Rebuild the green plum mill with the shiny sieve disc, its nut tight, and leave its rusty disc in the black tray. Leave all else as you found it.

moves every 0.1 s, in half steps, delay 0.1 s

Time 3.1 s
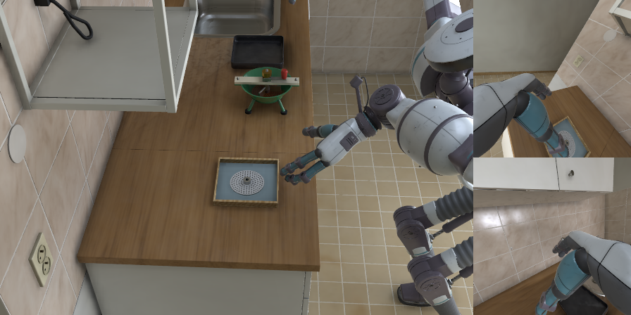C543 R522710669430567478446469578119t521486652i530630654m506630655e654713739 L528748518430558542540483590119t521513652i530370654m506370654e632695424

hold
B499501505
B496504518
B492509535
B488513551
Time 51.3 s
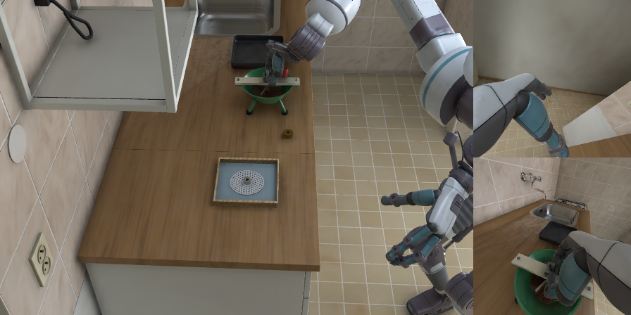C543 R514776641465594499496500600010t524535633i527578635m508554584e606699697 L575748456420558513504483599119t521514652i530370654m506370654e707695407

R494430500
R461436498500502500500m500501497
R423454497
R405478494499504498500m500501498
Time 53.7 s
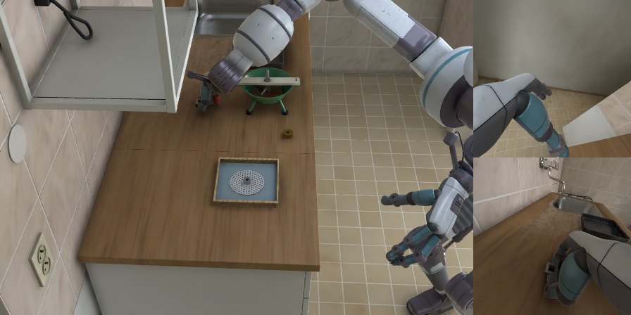C543 R458803639465594503508500600011t524535633i527578635m508555579e563703663 L575748456420558513504483599119t521514652i530370654m506370654e707696407

hold
Rt501507498i501492497
R500498500t501500500i500499500
Rt500499500i500501500
hold
Rt500499499i500500499
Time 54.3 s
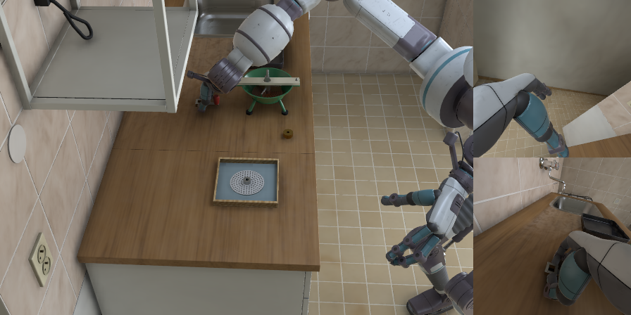C543 R458803639465594502508500600013t524534633i526580636m508555579e563703663 L575748456420558513504483599119t521514652i530370654m506370654e707696407

R500496500t500498500i500501500
R500486500t500494501i500505500m500500501
R500474500t500491500i499511499m500499507
R500452500t499490502i498511499m500500507
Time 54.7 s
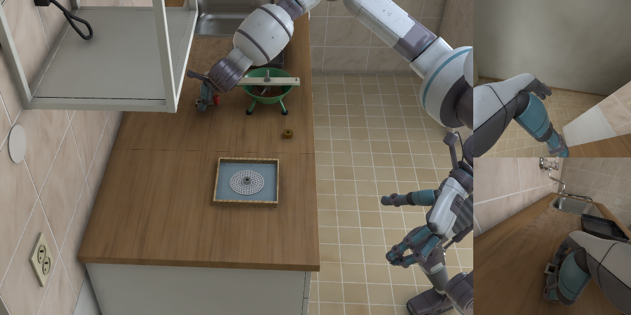C543 R458801639465594502508500600022t524528634i526586636m508555581e564702663 L575748456420558513504483599119t521514652i530370654m506370654e707696407

R503430501t499492505i498509503m500500508
R506410500t499497503m500500507
R517400501500498500500t500500501i499502502m500500506e536468517
R541400503e551466531
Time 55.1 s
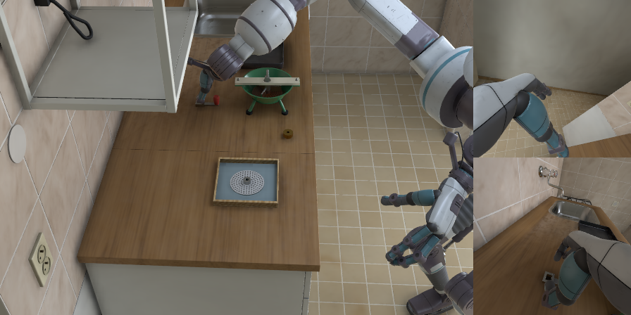C543 R459786639465594502508500600033t523521637i524595638m508554590e570696665 L575748456420558513504483598119t521514652i530370654m506370654e707696407

R567406505501498497500e563466542
R590424505
R604442507
R615462508499498498500
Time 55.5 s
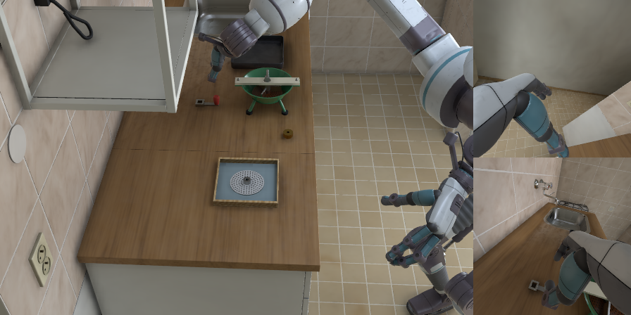C543 R474768640465594502506500600033t524522637i524595638m508555592e584690676 L575748456420558513504483598119t521514652i530370654m506370654e707696406

R619476508
R621488507501498496500
R615496508
R597506505e554518547
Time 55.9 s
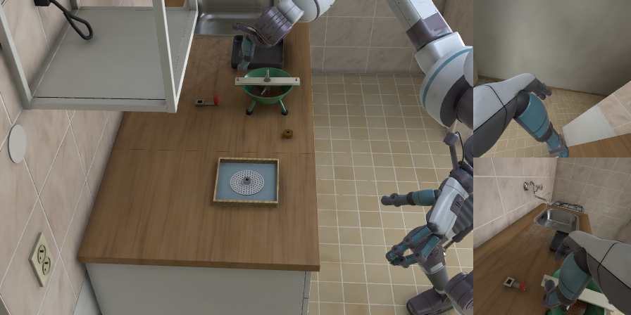C543 R501763641465594501504500600033t524522637i524595638m508555592e601691689 L575747456420558513504483598119t521514652i530370654m506370654e707696406

R575512504
R547518503501500496500
R525518500
hold
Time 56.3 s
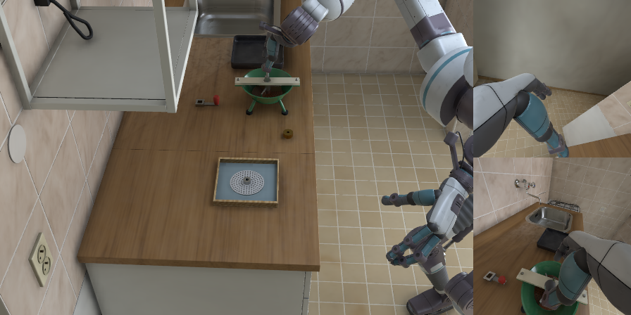C543 R512765642466594501504500600033t524522637i524595638m508555592e607694694 L575747456420558513504483598119t521514652i530370654m506370654e707696407

R502506499499500498500
hold
hold
R501514502t501502496i501498497
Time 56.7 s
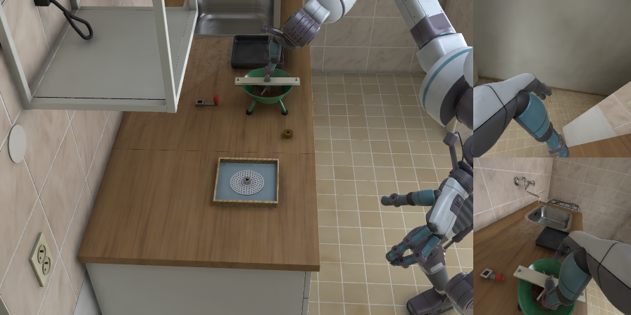C543 R512766642467594501504500600033t524522637i524595638m508555592e607694694 L575748456420558513504483599119t521514652i530370654m506370654e707696407

R498532501t501505496i501495497
R498556501t500505497i501495498
R498570501i501496499
R500562500i501495500
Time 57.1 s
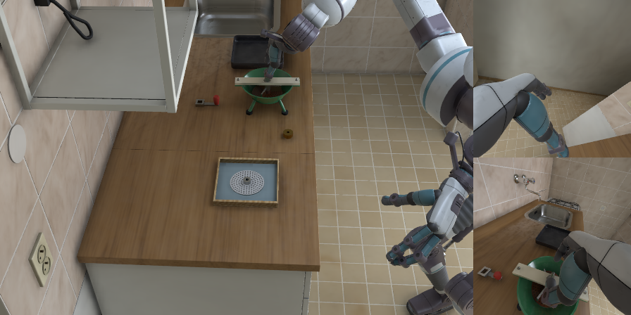C543 R512774642467594501504500600025t524527633i525590635m508555592e603698695 L575748455420558513504483599119t521514652i530370654m506370654e707696407

R500542500t500502500i500495500
R502524499t500504500i500495500
R502514499t500504500i500495500
R500508500t500504500i500495500
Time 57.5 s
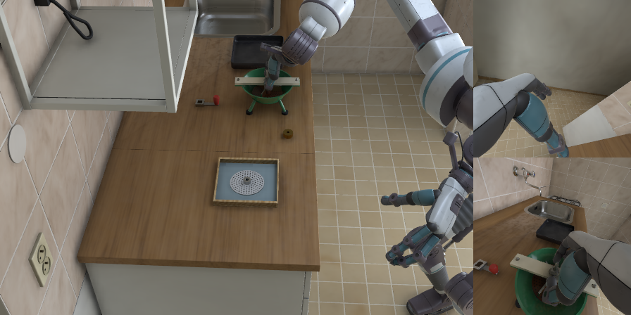C543 R512782642467594501504500600019t524530633i526583635m508555592e601700695 L575748456420558513504483599119t521514652i530370654m506370654e707696407

Rt500498500i500495500
Ri501495500
Rt500502499i500498499
R500500500t501509498i501495497m500500497
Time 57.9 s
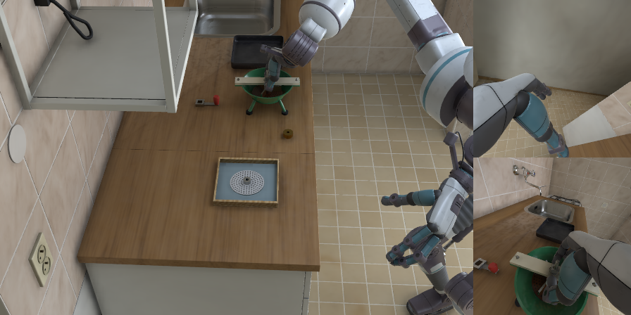C543 R512783642467594501504500600017t524529633i526578635m508555592e601700695 L575748456420558513504483599119t521514652i530370654m506370654e707696407

Rt501514496i502491495m500499496
Rt501513496i502489495m500500496
R501498502m500500496
R499496503m500500496
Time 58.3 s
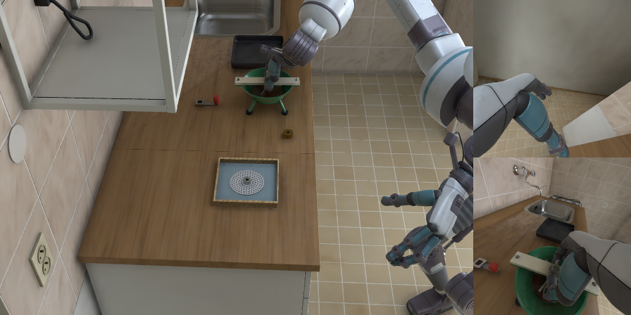C543 R512783641467594501504500600014t525533633i526579635m508554588e601700695 L575748455420558513504483598119t521514652i530370654m506370654e707696407

R499490503m500500496
R499478503m500500496
R501458502
R501442502m500500496
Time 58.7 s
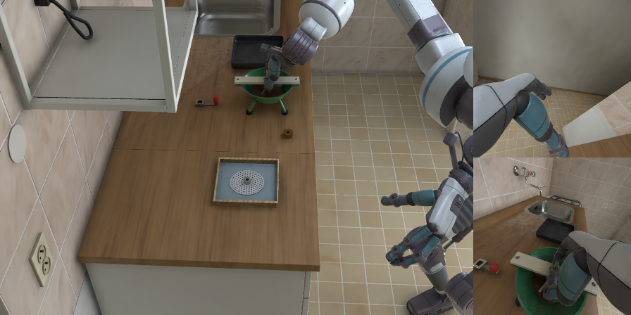C543 R512780641467594501504500600014t524533634i526579635m509555583e602698695 L575748455420558513504483598119t521514652i530370654m506370654e707696407

R501436502
R496438495
R476442468m500501499
R457452436
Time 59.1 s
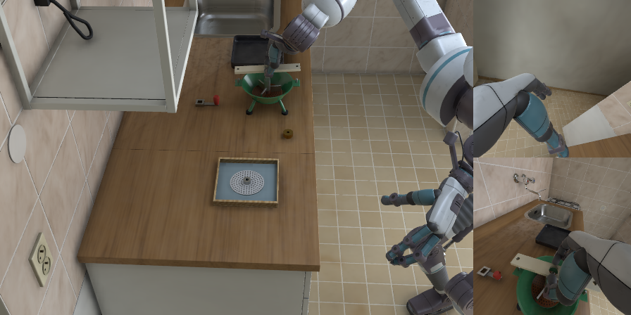C543 R512767641467594501504500600014t525533634i526580636m509555579e604693692 L575747456420558513504483599119t521514652i530370654m506370654e707696407

R451472426
R456490433
R461498441
R461498441
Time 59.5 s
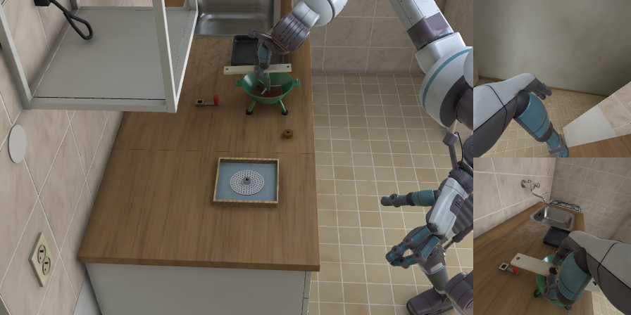C543 R501763625468595501504500600014t525533634i526580636m509556579e593684678 L575748455420558513504483599119t521514652i530370654m506370654e707695407

R448502423
R436516404
R438552405
R450590422e419522424
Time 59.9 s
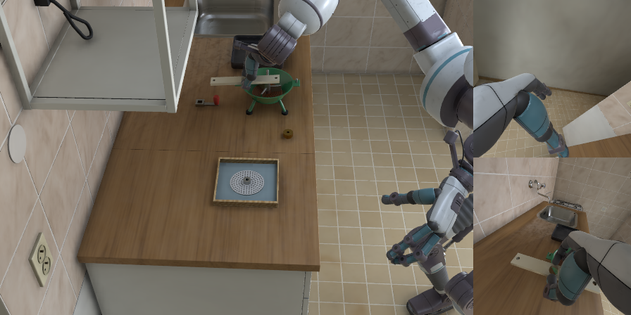C543 R491765610467595501504500600014t525533634i526580636m509556579e579680658 L575747456420558513504483599119t521514652i530370654m506370654e707695407

R469616451e418558464
R483624476499498503500e425582496
R493614492e441584514
R497594499e459564510
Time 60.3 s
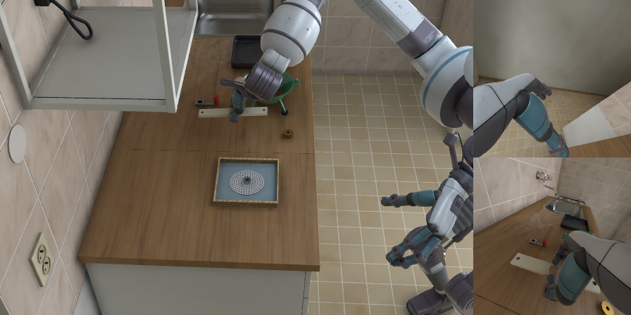C543 R485789600467594502504499600014t525533634i526580636m509556579e563694653 L575748456420558513504483599119t521514652i530370654m506370654e707695407

R500566500
R502544499
R504528501
R503518501
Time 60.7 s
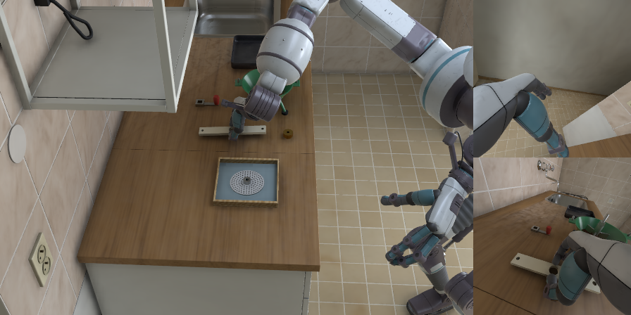C543 R484802600467594501503500600014t525533634i526580636m509556579e559699653 L575748455420558513504483599119t521514652i530370654m506370654e707695407

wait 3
Rt500505497i501494497
Rt499500500i500499500
Rt500499500i500501500
R498500501
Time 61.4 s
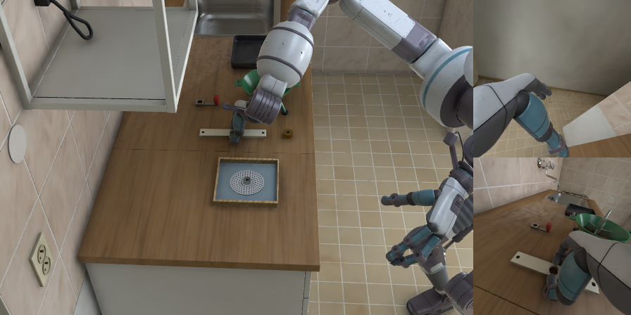C543 R485803600466594501503500600016t525532634i526581636m509556579e559700653 L575748456420558513504483599119t521514652i530370654m506370654e707695407

R498500501t500499500i500501500
R500498500t500498500i500501500
R500496500t500494501i499505500m500500501
R500492500t500492500i499510499m500499506
R500482500t500496499i499507499m500500507
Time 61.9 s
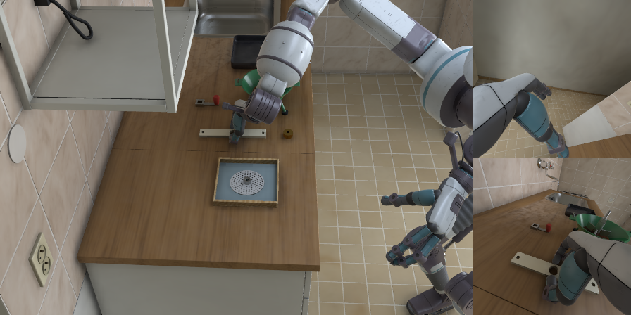C543 R484802600467594501503500600024t525526634i525587636m509555581e559699653 L575748456420558513504483599119t521514652i530370654m506370654e707695407

R501466502t500500499m500500507
R503436503500498500500m500500507
R508410510500496500500m500499506
R516392522500496500500e549470545
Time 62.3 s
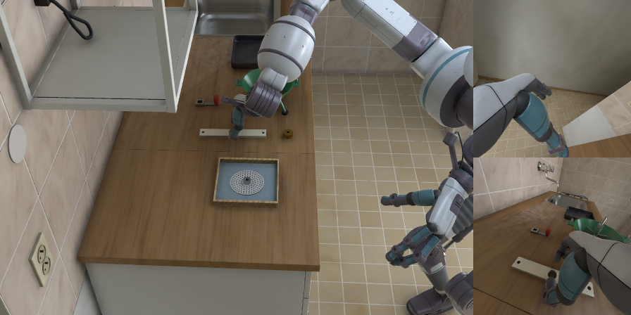C543 R485793601466594501502500600026t525526633i525590635m509555590e564695656 L575748455420558513504483598119t521514652i530370654m506370654e707695407

R526390538500496500500m500500502e559478560
R536402557500494500500e566490577
R548420572e573502589
R553442581502496499500e570520594
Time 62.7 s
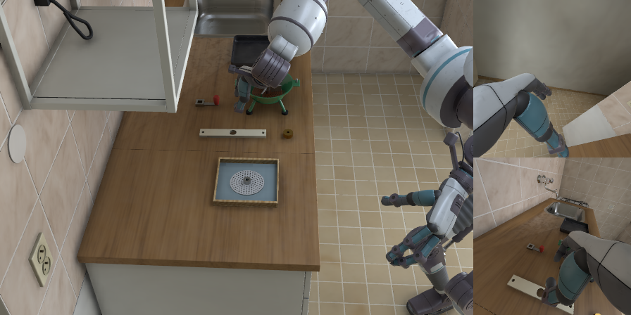C543 R491771610466594499498500600026t525526633i525590635m508554593e578692672 L575748455420558513504483598119t521514652i530370654m506370654e707696406

R554462583502496499500e567532591
R549480576501496497500e571516573
R544490567502496499500e576490550
R542494562502498499500e574482538
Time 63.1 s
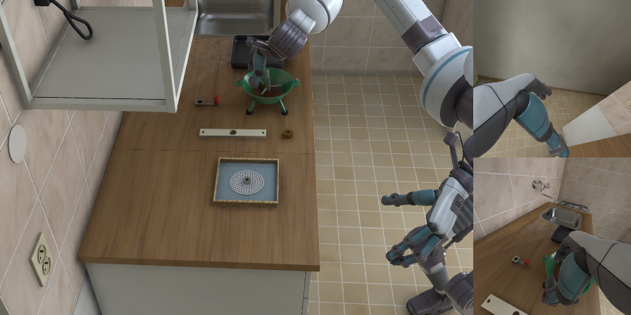C543 R502764626467594498495501600026t525526633i525590635m508554593e593696688 L575748456420558513504483598119t521514652i530370654m506370654e707696406

R541496558502498499500e571486535
R538504555e565488531
R532508550500498500500e556500529
R522512535500498500500e536512526
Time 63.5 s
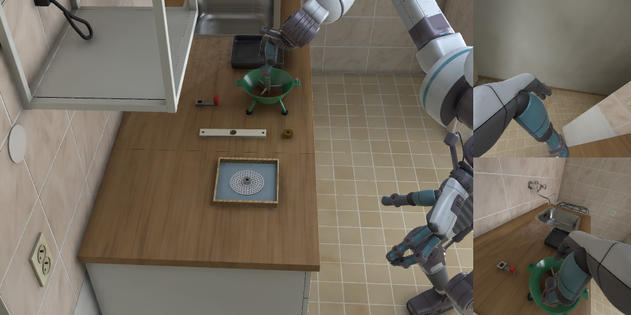C543 R510764637466594497493500600026t525526633i525590635m508554593e607694695 L575747456420558513504483598119t521514652i530370654m506370654e707696406

R513516519501498497500
R504512505501498497500
R500504500
hold
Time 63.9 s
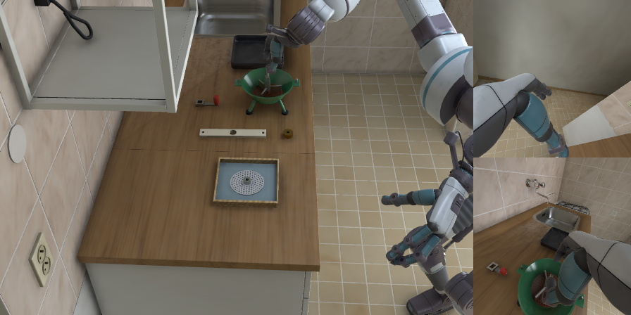C543 R512766641467594497491500600026t525526633i525590635m508554593e610697697 L575748456420558513504483598119t521514652i530370654m506370654e707696407

hold
R500516500t499502500i500499500
R498536501501500502500t500505500i501495500
R498560501t500505500
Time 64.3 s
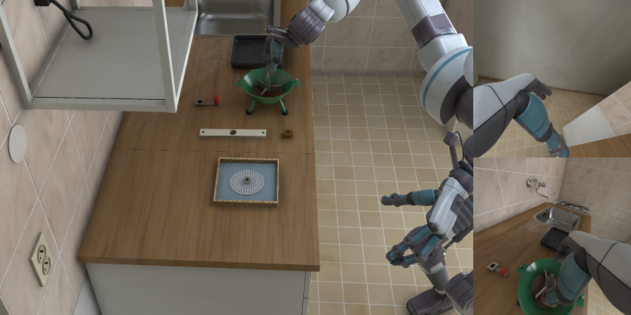C543 R512769641467594497491500600023t524528633i525588635m508554593e609698698 L575747456420558513504483599119t521514652i530370654m506370654e707696407

R498572501i500495500
R500566500t500502500i500495501
R500546500
R502526499t500502500i501495500
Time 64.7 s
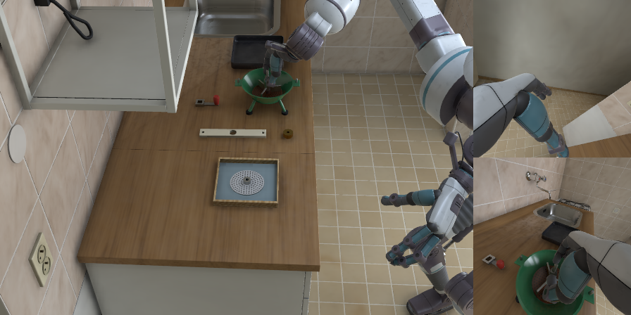C543 R512781641466594497491500600016t525532633i526583636m508554593e605702699 L575748456420558513504483599119t521514652i530370654m506370654e707696407

R502516499t500503500i501494500
Rt500503500i501494500
Rt499503500i500495500
Rt499503500i500495500
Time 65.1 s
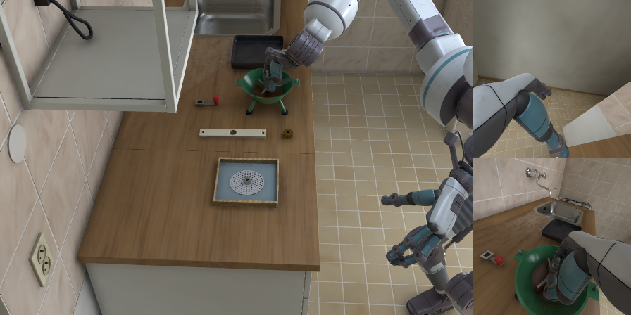C543 R512784641466594497491500600010t525535634i527576636m509554593e604703699 L575748456420558513504483599119t521514652i530370654m506370654e707696407

R500500500t500499500i500499500
Rt501502498i501497498m500500499
Rt501505497i501494496m500499496
Rt501508497i502492496
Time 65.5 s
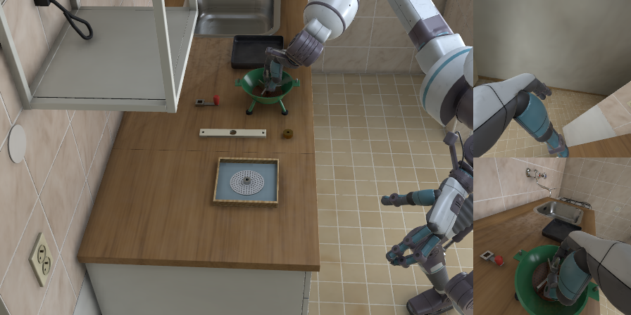C543 R512784641466594497491500600007t525536633i527574635m509554591e604703699 L575748456420558513504483599119t521514652i530370654m506370654e707696407

R500498500i501493497m500500496
R500494500t500508498i501491497m500500496
R500488500m500500496
R500478500i502491496m500500496
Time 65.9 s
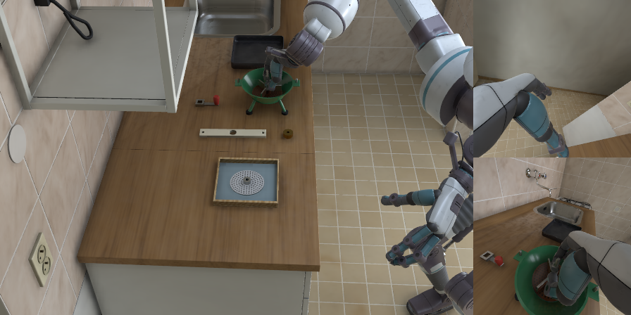C543 R512783641466594497491500600006t524537633i527573636m509554586e604703699 L575748456420558513504483599119t521514652i530370654m506370654e707696407

R499460498t501508497m500500496
R499442498
R500426500m500500497
R500418500
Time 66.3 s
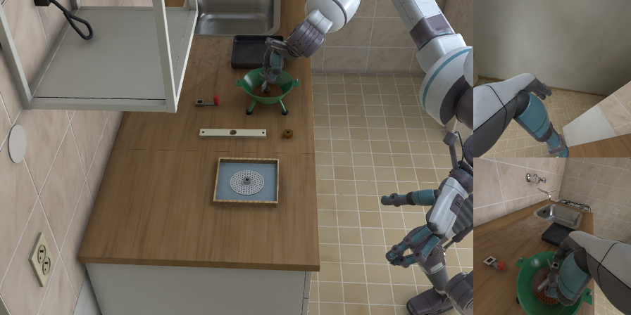C543 R512772641466594497491500600006t524537633i527573636m509554581e608698698 L575748456420558513504483599119t521514652i530370654m506370654e707696407

R500424500m500501498
R494434502
R470444519500502500500
R440454540500504500500
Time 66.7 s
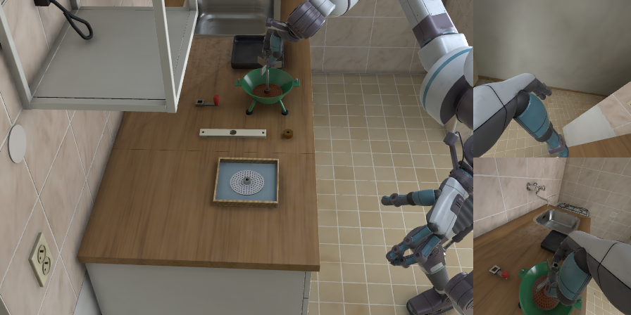C543 R509756644466594497492500600006t524537633i527573636m509555579e611694696 L575748455420558513504483599119t521514652i530370654m506370654e707696407

R414476559500504500500
R399500568500504500500
R394524572500506500500
R397540569501506502500
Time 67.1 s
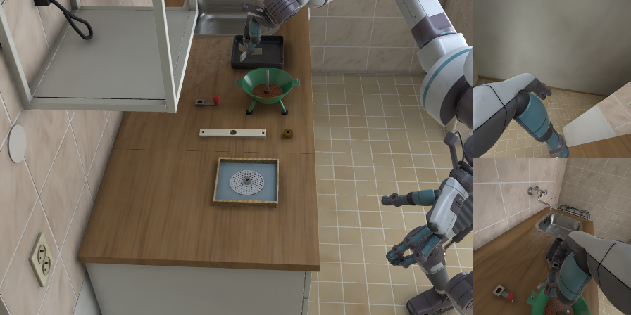C543 R491756656468595498495501600006t524537633i527573636m509555579e604695694 L575748456420558513504483599119t521514652i530370654m506370654e707696407

R407562563
R419582555503504503500
R438602542501506504500e449546498
R457612527e454550503
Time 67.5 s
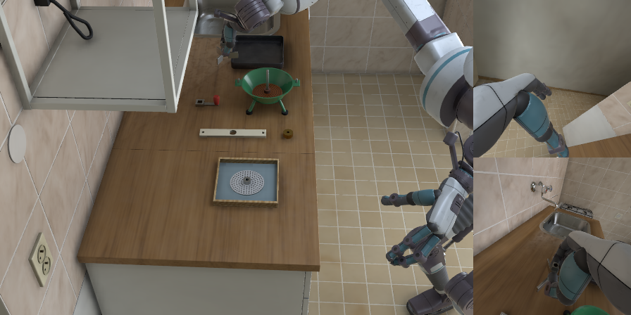C543 R473775668467595499499500600006t524538633i527573636m509555579e593702692 L575748456420558513504483599119t521514652i530370654m506370654e707695407

R476606517501504502500e465544503
R490590508501504502500
R500566500
R501546497
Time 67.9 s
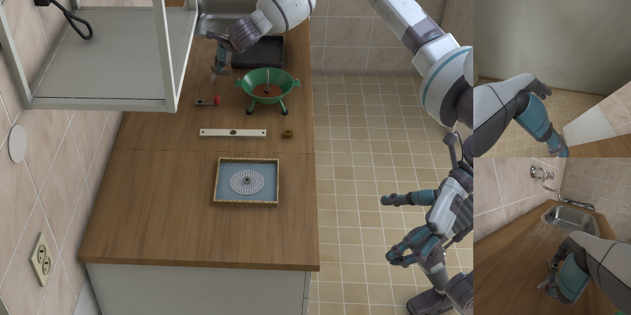C543 R471791670467594500501500600006t524538633i527573636m509555579e587710693 L575748456420558513504483599119t521514652i530370654m506370654e707695407

R502528499
R500518500
R500510500
hold
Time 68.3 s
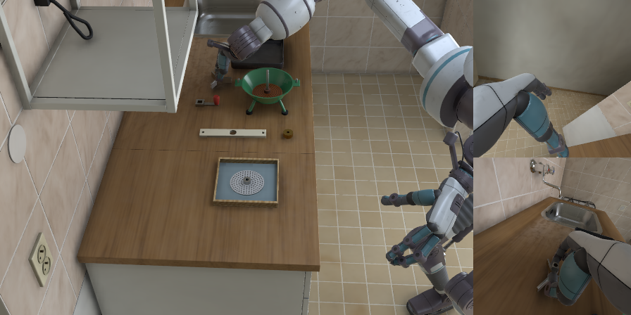C543 R471795670467594500501500600006t524537633i527573636m509555579e586711693 L575748456420558513504483599119t521514652i530370654m506370654e707695407

hold
Rt502506498i501493496m500501499
R500498500t500502500i500497499m500501500
Rt499500500i500501500m500499500
Rt499499500m500499501
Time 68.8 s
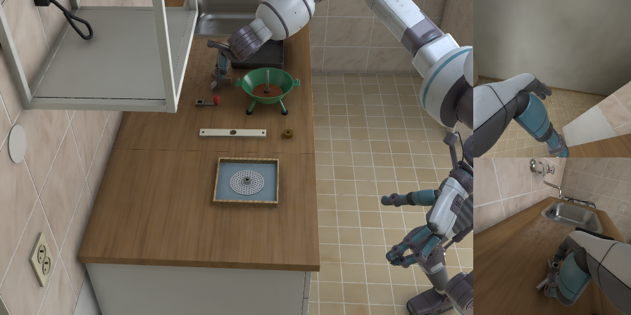C543 R471795670467594500501500600008t524537634i527573636m509556579e586711693 L575748456420558513504483599119t521514652i530370654m506370654e707695407

R500498500t500499499
R500496500i500501499
R500488500t501497500i500503500
R500478500t501493500i499509499m500500504
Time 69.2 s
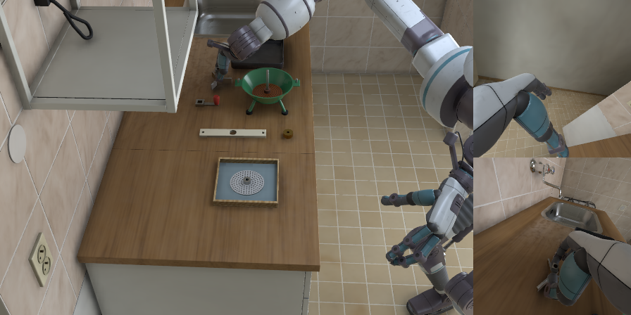C543 R471795670467594500501500600010t524535633i527575636m509555580e586711693 L575748456420558513504483599119t521514652i530370654m506370654e707695407

R500458500t500491501i498511499m500500507
R502438499t500491501i498511499m500499509
R512416492500498500500t499493503i498509500m500500507
R526406483500496500500t500497501m500500505
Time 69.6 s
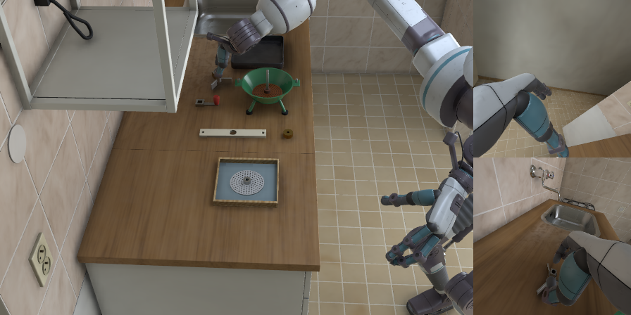C543 R472782669466594500501500600028t524524634i525590635m509554589e590706692 L575748456420558513504483599119t521514652i530370654m506370654e707695407

R550408466t500500499m500500503e543466509
R574422450500496500500t500502498m500500502
R593444439500494500500
R601464432499494498500
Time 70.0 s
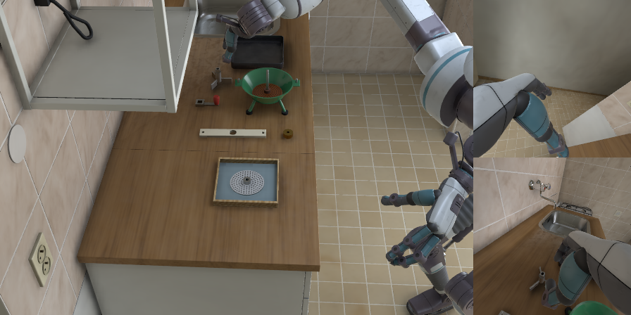C543 R485766660465594499497500600028t524524633i524592635m509554592e600699695 L575748456420558513504483598119t521514652i530370654m506370654e707695407

R605482430501494497500
R601492432
R589504438499496496500
R570510451499496496500
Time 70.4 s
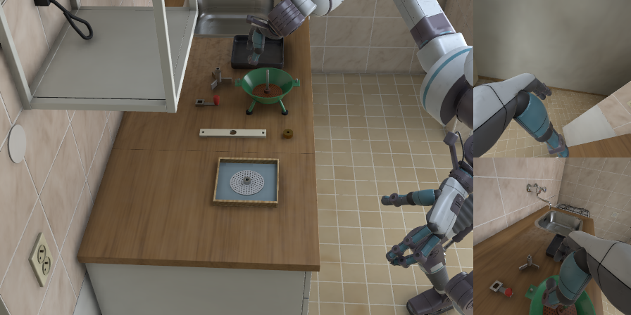C543 R506763646465594499494499600028t524525633i524592635m509554593e608695696 L575748455420558513504483598119t521514652i530370654m506370654e707695407

R547516469499496496500
R526518483499496498500
R510516492
hold
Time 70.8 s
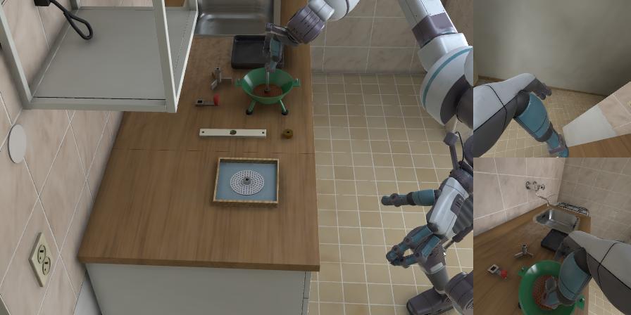C543 R512765641466594498491499600028t524525633i524592635m509554593e610695697 L575748456420558513504483599119t521514652i530370654m506370654e707695407

R500502500499500498500
hold
R500502500i500498500
R499516498t501504500i501495500
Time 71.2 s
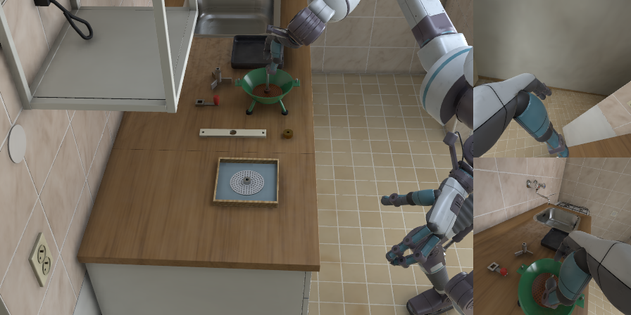C543 R512766641467594497491500600028t524525633i524592635m509554593e610695697 L575748456420558513504483599119t521514652i530370654m506370654e707695407

R497534499
R497558499t500505500i500495500e479526505
R498578501i501495500
R500586500t500503500i501495500
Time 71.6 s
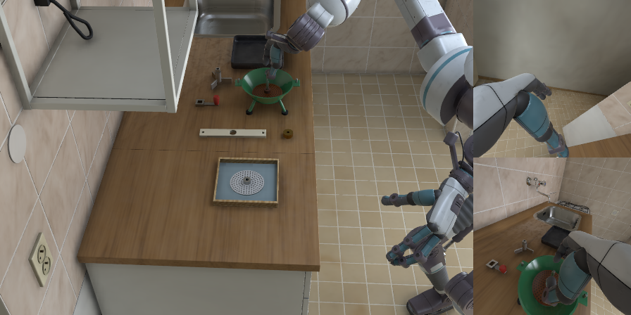C543 R512775641467594497491500600020t524529633i525586635m509554593e606700698 L575748455420558513504483598119t521514652i530370654m506370654e707696407

R500580500t500502500i501495500
R502560499t500503500i500495500
R500540500t500503500i500495500
R500524500t500503500i500495500
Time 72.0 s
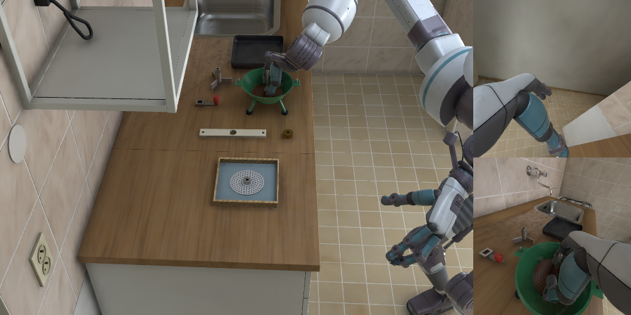C543 R512789641467594498491500600014t524533633i526579635m509554593e601705698 L575748456420558513504483599119t521514652i530370654m506370654e707696407

R500516500t500504500i501495500
R500508500t500504500i501495500
Rt500504500i500501500
Rt500502499i500498499m500500499
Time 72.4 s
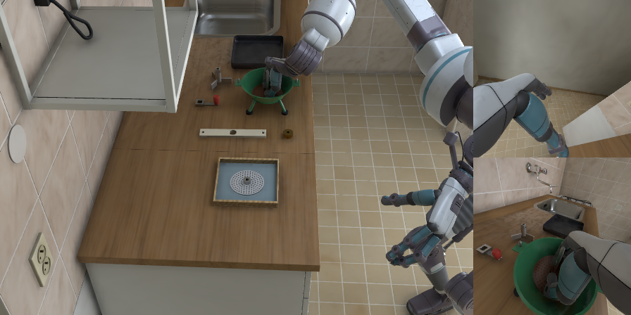C543 R512792641467594497491500600008t524537634i527575636m509554593e600706699 L575748456420558513504483599119t521514652i530370654m506370654e707696407

Rt500505497i501494497m500500496
Rt501507496i502490495
Rm500500496
Rt501509497i502490496m500500496
